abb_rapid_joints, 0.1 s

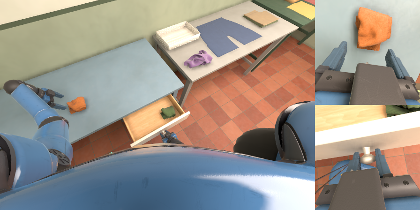R joints -47 -35 104 -25 -34 39, 283 -73 702, 58 28 -76, 43 -90 -1, 35. L joints 47 42 57 16 -105 -108, 512 590 897, 13 -26 -96, -90 -43 0, 92. Torso joints 676. Base. Camera 93 -5 1581, 44 -4 -90, -9 -100 0
T_ROB_R: MoveAbsJ [-47.3,-34.7,103.9,-25.2,-33.7,38.8], vmax, fine, tool0;
T_ROB_R: g_MoveTo 35.5;
T_ROB_L: MoveAbsJ [47.0,42.4,56.8,16.5,-104.9,-108.0], vmax, fine, tool0;
T_ROB_L: g_MoveTo 91.6;
Set_torso [675.6];
Set_base [0.0,0.0,0.0];

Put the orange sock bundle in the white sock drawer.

T_ROB_R: MoveAbsJ [-46.9,-34.8,103.9,-25.1,-33.7,38.3], vmax, fine, tool0;
T_ROB_R: g_MoveTo 0.0;
T_ROB_L: MoveAbsJ [45.3,40.3,58.5,16.5,-103.9,-106.4], vmax, fine, tool0;
